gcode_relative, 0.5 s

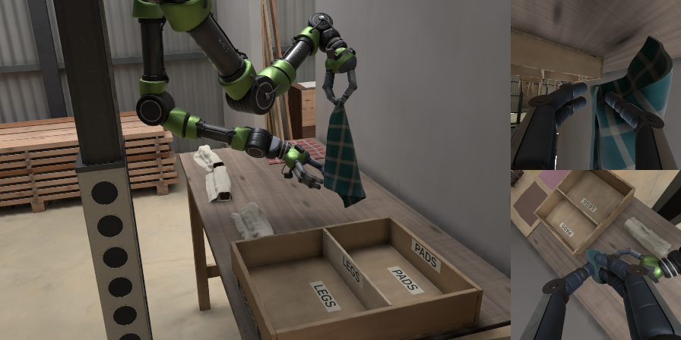R 545 -56 393, -22 -43 -87, -75 65 -13, 0, tips 0 -7 146, 12 6 147, -12 5 147. L 503 -36 147, 43 -79 -44, 88 48 0, 26, tips 0 22 146, 12 -21 147, -12 -21 147. Base. Camera -19 -1272 685, 23 91 -35, 96 -26 -4

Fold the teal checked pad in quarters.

T2 G91 G1 X4.5 Y-10.5 Z-0.1 A-0.1 B0.0 C0.3 S26.0
